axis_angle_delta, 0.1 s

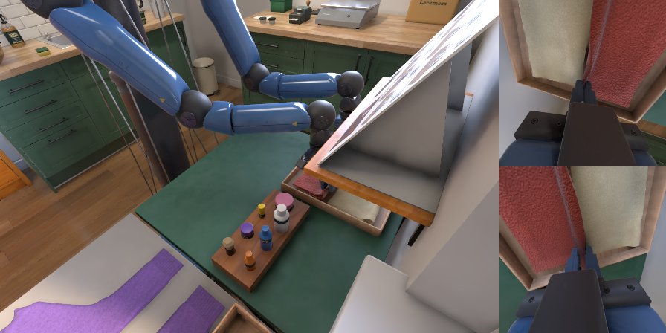R 616 69 46, 24 1 -97, 97 0 24, 14. L 615 257 48, 25 0 -97, -97 -1 -25, 5. Base. Camera 781 -453 608, -49 55 -68, 79 61 -7

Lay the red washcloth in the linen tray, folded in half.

right position: -0.1 0.0 0.1; rotation: 0.02 -0.98 0.18 0.2; gripper: 2.3
left position: -0.1 0.0 0.1; rotation: 0.25 -0.44 0.86 0.2; gripper: 2.0
base: 0.0 0.0 0.0
